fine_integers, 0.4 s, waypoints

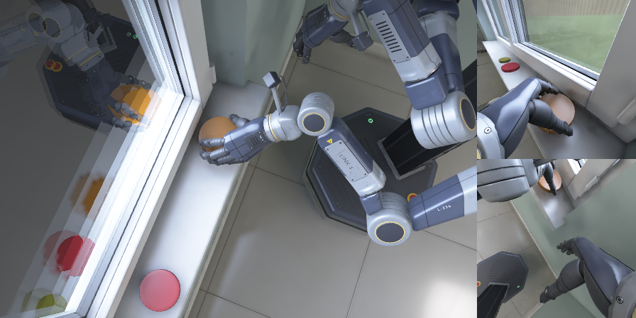R 307 -199 122, -40 14 -91, 85 -31 -42, 96, tips 15 -12 123, 21 106 124, 4 106 125, -13 107 122, -28 104 102. L 598 -147 52, 33 -55 -77, -92 -36 -14, 84, tips 18 2 126, 21 -92 128, 3 -103 125, -13 -102 121, -28 -97 106. Camera 680 142 970, -10 -23 -97, -92 40 0
30732,-19894,12161,-22629,-15847,3520,9600,1493,-1205,12306,2112,10566,12424,395,10633,12532,-1255,10670,12162,-2815,10436,10222,59796,-14657,5208,22129,-15864,9064,8413,1844,155,12609,2078,-9176,12769,321,-10341,12511,-1264,-10177,12106,-2781,-9685,10622

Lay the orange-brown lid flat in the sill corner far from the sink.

30725,-19947,12153,-22631,-15847,3518,9600,1492,-1200,12307,2112,10562,12425,393,10631,12533,-1256,10666,12164,-2815,10434,10224,55544,-18883,3884,21957,-16058,8932,6878,1741,-1122,12799,2070,-9139,12774,386,-9449,12568,-1241,-9917,12175,-2778,-9691,10646
